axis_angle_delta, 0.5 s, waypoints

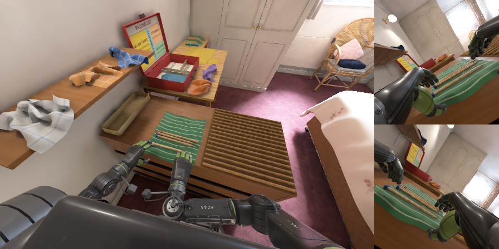R 332 105 739, 61 11 -78, 79 -3 61, 60, tips 15 9 124, 21 84 125, 4 84 125, -13 84 122, -28 86 109. L 345 263 738, 57 -23 -79, -78 13 -61, 59, tips 15 -10 124, 21 -84 126, 4 -84 125, -12 -84 121, -28 -86 110. Base. Head 12 50. Camera 94 18 1315, 63 13 -77, 21 -98 0

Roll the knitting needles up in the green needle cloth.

right position: -0.5 0.5 -0.4; rotation: 0.29 -0.29 0.91 0.2; gripper: 6.0; thumb: 0.0 -0.1 0.0; index: 0.0 0.0 0.0; middle: 0.0 0.0 0.0; ring: 0.0 -0.1 0.0; little: 0.0 0.0 0.0
left position: -0.2 0.2 -0.2; rotation: -0.29 -0.96 0.00 1.2; gripper: 6.0; thumb: 0.0 0.1 0.0; index: 0.0 0.0 0.0; middle: 0.0 0.0 0.0; ring: 0.0 0.0 0.0; little: 0.1 0.0 0.0
base: 0.1 0.0 0.0
head: -0.1 0.0
